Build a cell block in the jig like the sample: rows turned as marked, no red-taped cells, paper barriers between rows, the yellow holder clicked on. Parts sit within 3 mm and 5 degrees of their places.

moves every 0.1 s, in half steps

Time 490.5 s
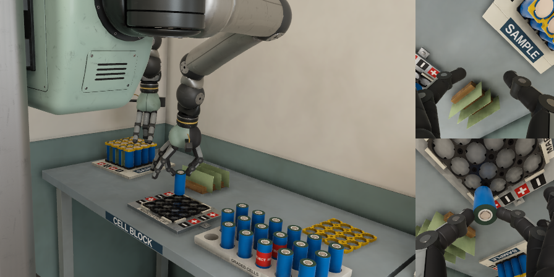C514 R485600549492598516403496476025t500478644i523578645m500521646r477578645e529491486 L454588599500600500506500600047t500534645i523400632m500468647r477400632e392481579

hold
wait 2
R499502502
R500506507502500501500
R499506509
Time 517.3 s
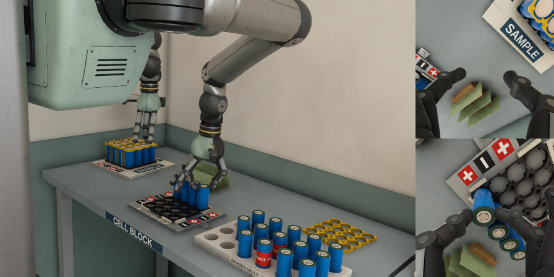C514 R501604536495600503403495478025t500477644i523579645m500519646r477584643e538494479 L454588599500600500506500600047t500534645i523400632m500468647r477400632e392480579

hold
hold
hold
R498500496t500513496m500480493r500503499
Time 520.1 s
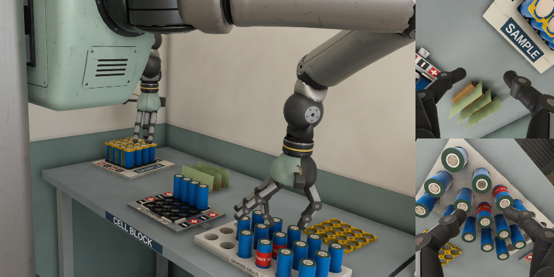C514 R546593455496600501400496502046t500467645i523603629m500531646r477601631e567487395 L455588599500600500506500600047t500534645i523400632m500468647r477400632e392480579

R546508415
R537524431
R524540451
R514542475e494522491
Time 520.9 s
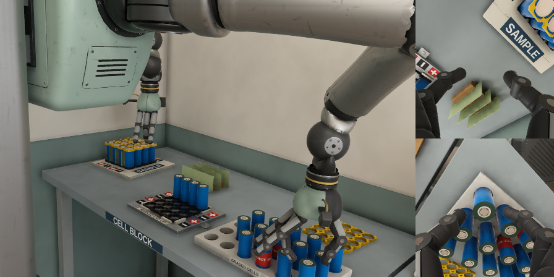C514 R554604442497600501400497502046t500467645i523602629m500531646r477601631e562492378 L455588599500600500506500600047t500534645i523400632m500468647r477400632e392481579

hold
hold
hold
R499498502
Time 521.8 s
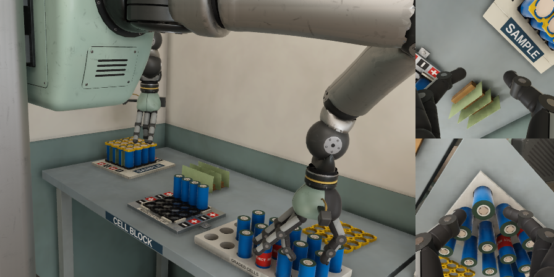C514 R553604442497600501400497502046t500467645i523602629m500531646r477601631e562492379 L455588599500600500506500600047t500534645i523400632m500468647r477400632e392481579

R498516499500502500500t500505500m500496501 L500490478491500492500
R498514499t500505500m500496501 L501490472488500490500
R498508499t500506500m500495500 L501490469485500486500
Rt500506500m500494500 L502488468482500484500
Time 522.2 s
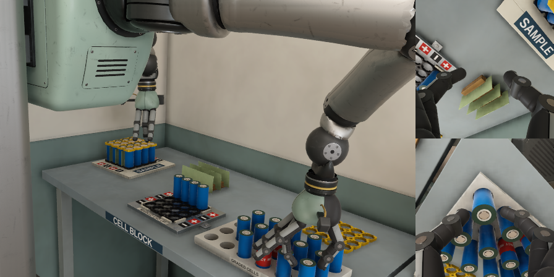C514 R554607442496600501400496503037t500472645i523602629m500527647r477600632e563493380 L455586593508599492506508600047t500534645i523400632m500468647r477400632e386481578

Rt500506500m500494500 L502488468482500484500
Rt500506500m500494500 L501490469482500484500
Rt500501500m500497500 L502490471480500482500
Rt500510497i500498502m500484495r500501499 L501490472480500482500
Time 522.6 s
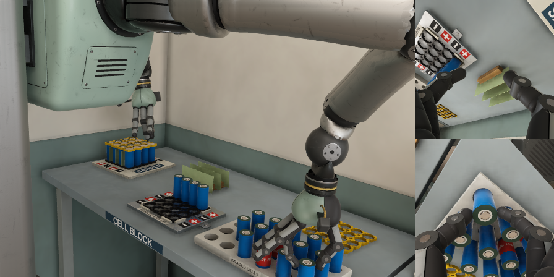C514 R554607442497600501400497503029t500476646i523602629m500523648r477600632e563493380 L456584586520595478508521597047t500534645i523400632m500468647r477400632e378483577

Rt500519492i500494505m500470486r500498501 L500490474480500482500
Rt500527487m500461478r500495504 L500490474480500482500
Ri500494505m500463480r500494505 L500492474482500484500
R498496499t500527488i500494505m500462479r500496503 L502492475482500484500
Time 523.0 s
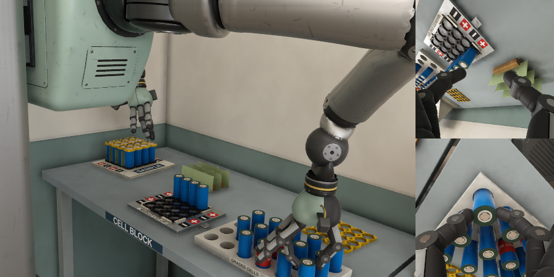C514 R554607442497600501400497503025t500478644i523597634m500521646r477593637e563493380 L457582580532588465511533594047t500534645i523400632m500468647r477400632e372486576

R498490499t500524490i500494505m500465482r500497502 L502492475480500482500
R498468499t500518494i500493505m500473488r500496502 L500492474480500482500
R498440499t500512496i500494504m500481493r500496503 L499492476480500482500
R497414501r500495503 L501492477482500484500
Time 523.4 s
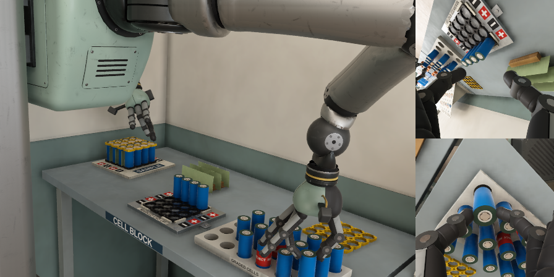C514 R554600442497600501400497503026t500477645i523589640m500521647r477589640e561492377 L458580575543577452517545588047t500534645i523400632m500468647r477400632e367490574

R494402506t500514496i500497502m500479492r500495503 L501494477482500484500
R476412525t500517494m500474489r500498501 L500494474480500482500
R457434551499500502500t500519493i500498501m500471487r500499501 L500494474480500482500
R444458571502498504500t500522491i500500499m500468484r500499501e531476580 L503494478482500484500e496510499
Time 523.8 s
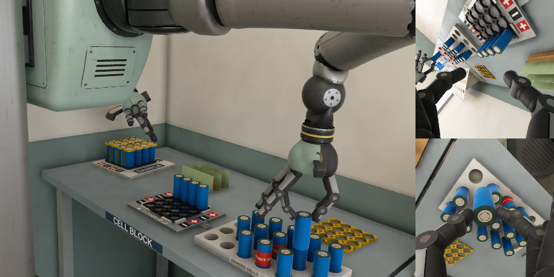C514 R549582448497600501400497503026t500477645i523587642m500521647r477585642e562487379 L459578569551563442523555580047t500534645i523400632m500468647r477400632e364493573

R436478580506500509500t500524490i500500499m500464482r500499500e528482578 L503494478482500484500
R437490576515500517500t500526488i500498501m500461479r500503498e514496548 L502492475481500481500
R444492564524500522500i500494503r500504498e501506510 L499492473480500482500
R451488557529500526500i500493503r500499500 L501490469482500484500
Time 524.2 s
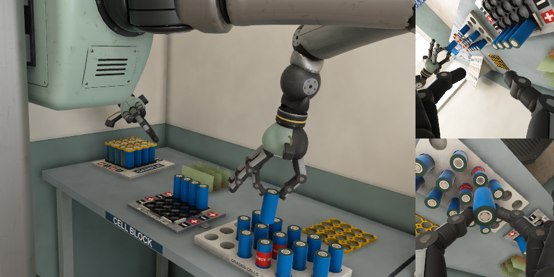C514 R535579465486598511401486502025t500478645i523584642m500521646r477587641e566485389 L460577565558547434531562572047t500534645i523400632m500468647r477400632e362496572

R457492551530500527500i500495502r500499500 L504492469482498484500
R461494549529502526500i500496502r500501499 L505492470480498482500
R462494547529502526500 L504494472480500482500
R462494547529500526500 L504494472482500484500
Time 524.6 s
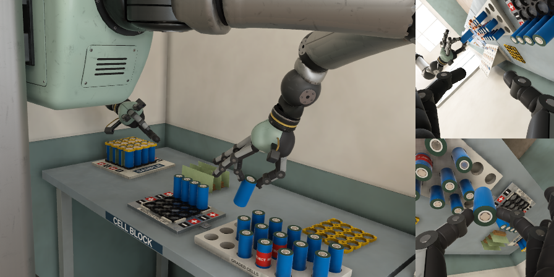C514 R526577477467589531406466497025t500478644i523578645m500521646r477583644e565489385 L461575558564530429538568563047t500534645i523400632m500468647r477400632e361501571

R466494545529500526500 L507494471482500484500
R466494542530500527500 L509494468480500482500
R465496539530500527500 L512494467483500482500
R467496540529502526500 L513494468484498485500
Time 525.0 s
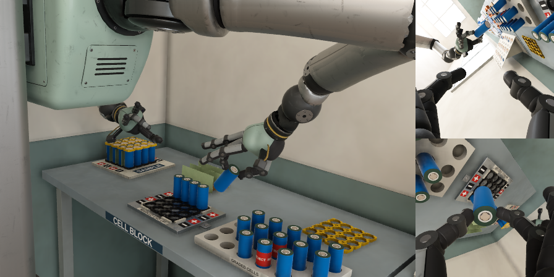C514 R517576487451573547414450488025t500478644i523577645m500521646r477583643e564494383 L463573552566512426547570553047t500534645i523400632m500468647r477400632e361508569

R466496542529502526500 L514496471485498486500
R464496544530500524500 L516498475488500490500
R464496544530500524500e504532527 L515498477491500492500
R463496545529502526500e505534532 L514500478494500494500
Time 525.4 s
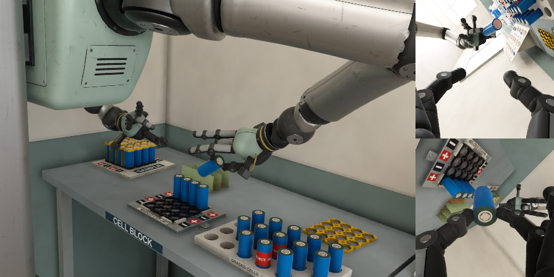C514 R509575498439551561425438476025t500478644i523577645m500521646r477583643e564500387 L467573546567499425553571547047t500534645i523400632m500468647r477400632e362515568

R462498544527502525500 L515498481
R459498545527500525500 L508498488
R457496548529500526500
R453496553529502526500 L498500499
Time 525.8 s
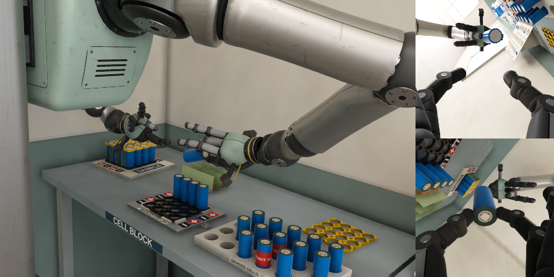C514 R500574509431525568438431463025t500478644i523577645m500521646r477583643e564511396 L469573544567497425554571546047t500534645i523400632m500468647r477400632e363517568

R451498557527502525500
R451498554524502522500
R454498549520502518500
R462498540512500510500e483540548
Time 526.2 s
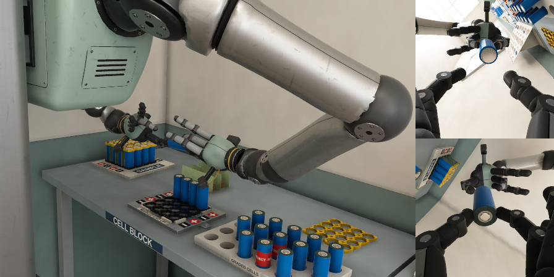C514 R490573521430500571450429451025t500478644i523577645m500521646r477583643e560526408 L469573544567497425554571546047t500534645i523400632m500468647r477400632e363517568

R470498528e489520538
R484498514e494510520
R494498501e498504506
Re501500503
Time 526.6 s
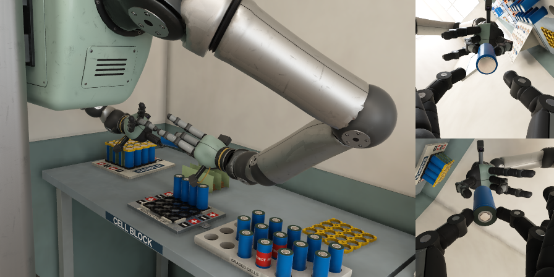C514 R485573526429498571451429449025t500478644i523577645m500521646r477583643e559529413 L469573544567497425554571546047t500534645i523400632m500468647r477400632e363516568

hold
L501498496t500498500i500497497m500502500r500497497
L506504487496498495500t500495500m500505500
L511508479493498493500m500505500
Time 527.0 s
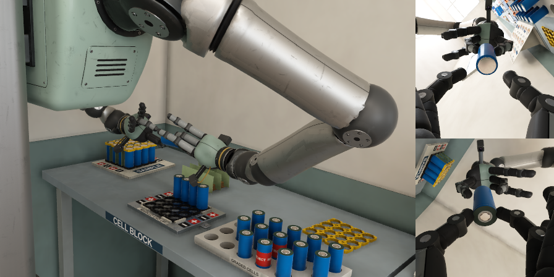C514 R486573526429498571451429449025t500478644i523577645m500521646r477583643e559529413 L469573543567496426555570545045t500532645i523401632m500470647r477401632e364518567

L512506477493500496500t500495500m500506500
R499498497502500501500 L512500482t500495500m500506500
L511498486t500495500m500505500
L507498490t500495500m500506500
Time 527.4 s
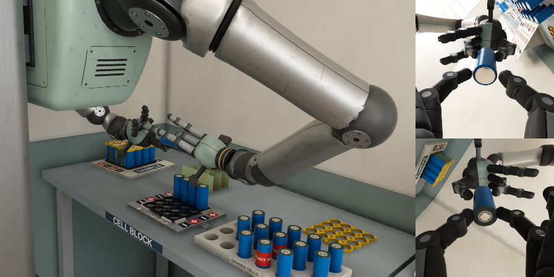C514 R486573526429497571451429449025t500478644i523577645m500521646r477584643e559529413 L472574539567492426556571543032t500527645i523401632m500477647r477401632e365521567

L502498494t500495500m500506500
Lt500499500m500502500
Lt500490497i500498498m500516494r500498498
Lt500481492i500501501m500530486r500501501
Lt500474488i500504503m500538479r500504503
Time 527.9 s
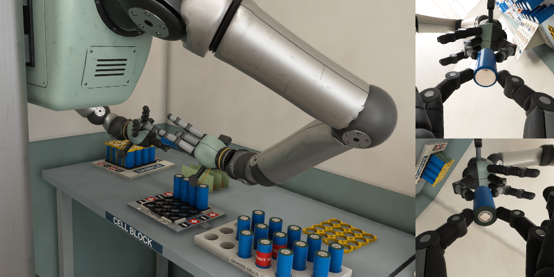C514 R486573526429497571451429449025t500478644i523577645m500521646r477584643e559529413 L472574539567492426556571543027t500524645i523401633m500479647r477401633e365521567

Li500506504r500506504
Lt500475489i500506505m500538480r500506505
Li500507504r500507504
Rt500520492m500469486r500504497 Li500507504r500507504
Rt500507498m500489497r500501499 Li500507504r500507504
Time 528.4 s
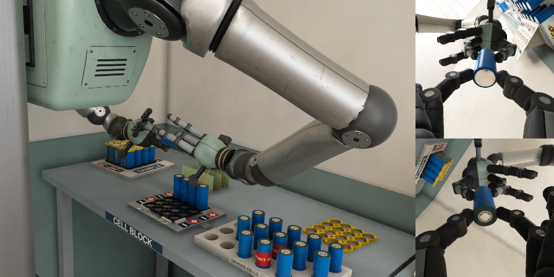C514 R486573526429497571451429449025t500478644i523577645m500521646r477584643e559529413 L472574539567492426556571543025t500523644i523410639m500480646r477410639e365521567

R502498497t500499500m500500501r500501500 Li500507504r500507504
R504498493m500501500 Li500507504r500507504
R509500487
R526500471498500499500t500500499m500500499 L504500493506496506500
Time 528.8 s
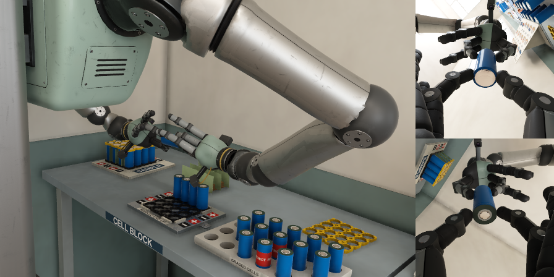C514 R487573525429497571451429449029t500476645i523577645m500523647r477583643e559529412 L472574539567492426556571543025t500523644i523419644m500480646r477419644e365521567

R542502453496500495500t500498499i500505498m500503499r500504498 L509502489512494515500e492470509
R556504439487500487500t500493500i500511494m500507500r500508495 L511500486516492523500i500502501r500502501e490460512
R566508431478500479500t500491501i500514492m500509500r500509494 L513500484519488526500e485460509
R565510437473500475500i500514492r500512491 L511502483520488527500
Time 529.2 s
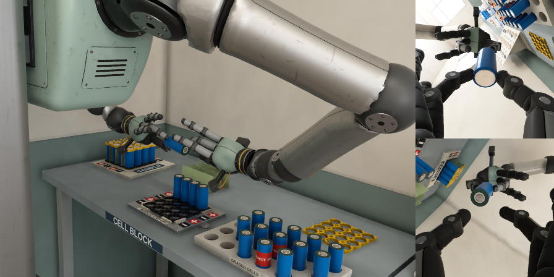C514 R497574515430507571446429454036t500473644i523584642m500527647r477589640e563518400 L475575537571508430544573552025t500523644i523421645m500480646r477421645e363514569

R559512443471500474500i500513491r500509493 L509502487520488527500
R553512448471500474500i500511492m500501500r500505496 L508502488519488529500
R550510449471498474500r500504497 L510500488519488529500
R547510454472498473500i500505496r500504497e503448473 L510500488520490527500
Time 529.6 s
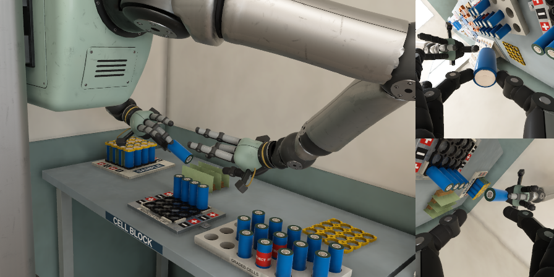C514 R511578501435539566431434471046t500467645i523600631m500531647r477597634e564505389 L478577534572536441520570568025t500523644i523421645m500480646r477421645e360508569

R547510454472498473500e502454482 L510500488522490529500
R544510455471500474500r500504496 L510500488521488530500
R543510456471500474500 L510500488519488529500
R542510458471498474500r500504496 L511502486519488529500
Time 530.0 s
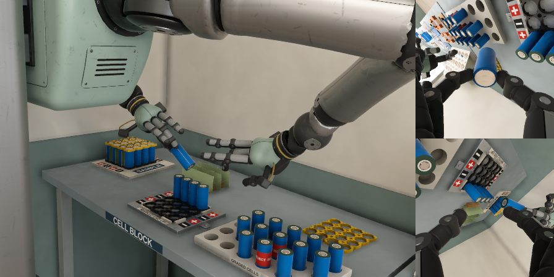C514 R522581491446564555418445484046t500467645i523603629m500531647r477599632e564496384 L480578532566560455499561580025t500523644i523421645m500480646r477421645e363504571

R543510459471498474500r500503498 L510502488519488529500
R543510459471500474500 L510502488520490527500
R542510458472500473500r500504496 L510502488520490527500
R543510456471500472500r500502498 L511502486519488529500
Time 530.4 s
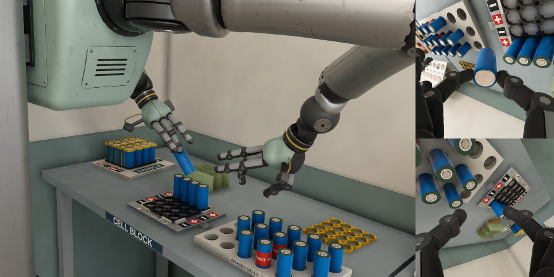C514 R532584481460583539409460494046t500467645i523603629m500531647r477601630e564492384 L482580530554579471480546587025t500523644i523421645m500480646r477421645e375503575

R544512455470500473500e510480525 L511504486519488529500
R547514454471500474500e509480530 L511506486519488529500e617478514
R549514451471500474500 L510508488521488530500
R552516446471498474500 L512510489522488529500
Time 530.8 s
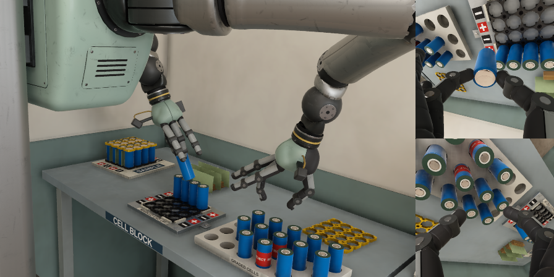C514 R543587471479596520402478501046t500467645i523603629m500531647r477602629e566488388 L485581528537592488464526590025t500523644i523421645m500480646r477421645e400499578

R557518442471498474500 L510514488520488527500
R562520438476500478500 L512520489519490526500
R564524434481500481500 L514532490516490523500e611482469
R554538442489500488500 L512550493508494513500e571492475
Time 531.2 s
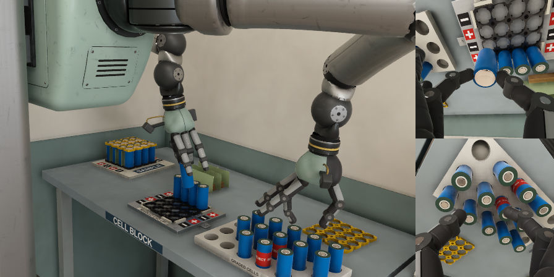C514 R558592457495600502400495503046t500467645i523603629m500531647r477603629e566488389 L488587527519598504454505589025t500523644i523421645m500480646r477421645e426495573

R538548460 L509562501502498504500e529520485
R518548480 L504556505
R503538495 L501540506
R497520501 L501520503
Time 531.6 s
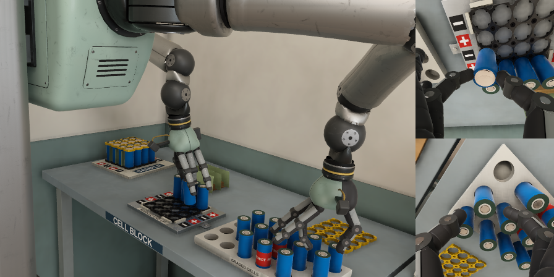C514 R564603451496600500400496503046t500467645i523603629m500531647r477603629e565491388 L490599527516598506453503588025t500523644i523421645m500480646r477421645e430500571

hold
hold
R497498498 L497496498
hold
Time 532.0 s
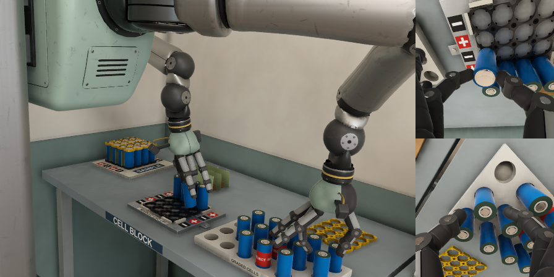C514 R564604451497600501400497503046t500467645i523603629m500531647r477603629e565492388 L490600527517598505453503588025t500523644i523421645m500480646r477421645e430501571

hold
L496498502
R494496501 L493498503
hold
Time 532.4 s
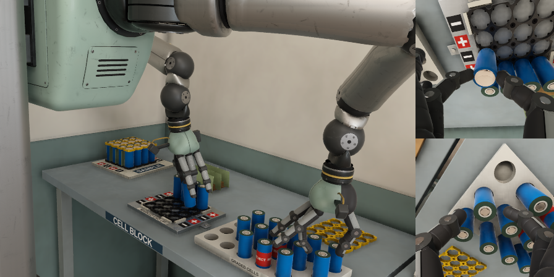C514 R564604451497600500400497503046t500467645i523603629m500531647r477603629e565492388 L490600527517598505453503588025t500523644i523421645m500480646r477421645e429501571

hold
hold
L501504503
L504508505501500498500
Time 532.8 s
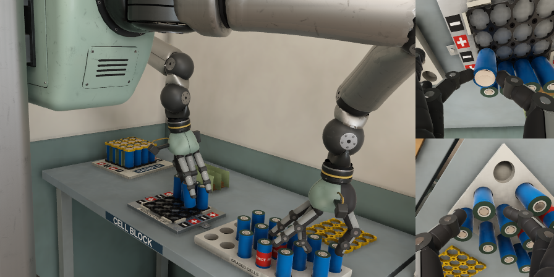C514 R563604451497600501400497503046t500467645i523603629m500531647r477603629e565492388 L490600528517598505453503588025t500523644i523421645m500480646r477421645e429501571

L505510508501500496500
L505510508
L503508507
L503506502
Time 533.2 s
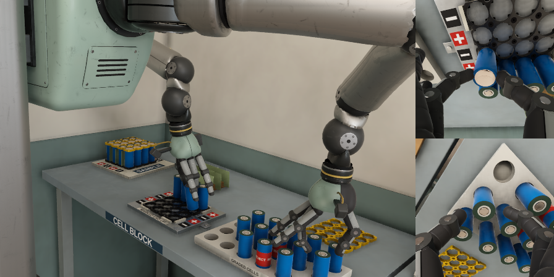C514 R563604451497600500400497503046t500467645i523603629m500531647r477603629e565492388 L492603529518598506453504588025t500523644i523421645m500480646r477421645e429503571

L502506501
L498506499
L494502498
L492500497
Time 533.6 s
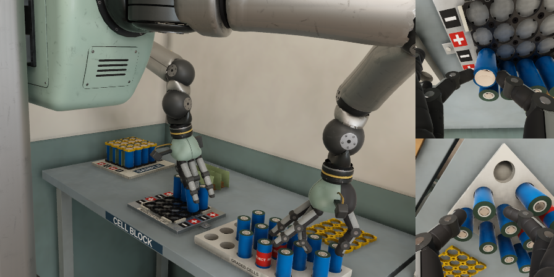C514 R563604451497600501400497503046t500467645i523603629m500531647r477603629e565492388 L492604529518598506453504588025t500523644i523421645m500480646r477421645e429504571

L496500499498500503500
L503500502493500510500
L510500507492500516500
L512502508492500519500
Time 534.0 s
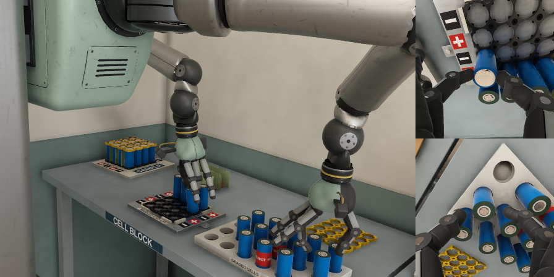C514 R563604451497600500400497503046t500467645i523603629m500531647r477603629e565492388 L493605530509600501453504588025t500523644i523421645m500480646r477421645e432504569

L509500504494500513500
L502498501
hold
hold
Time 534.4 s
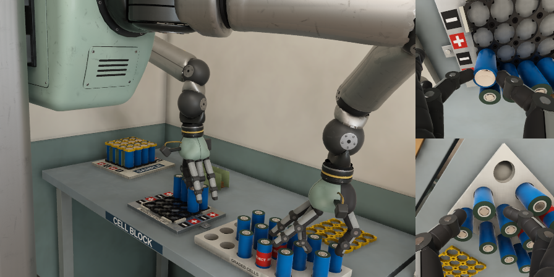C514 R563604451497600500400497503046t500467645i523603629m500531647r477603629e565492388 L494605530506600499453503588025t500523644i523421645m500480646r477421645e434503568

hold
R497508501t500502500m500498500 L498498499t500481493m500530486
R497516501t500505500m500495500 L499498497t500493498m500511497
R496514499m500495500 Lt500501500m500500501
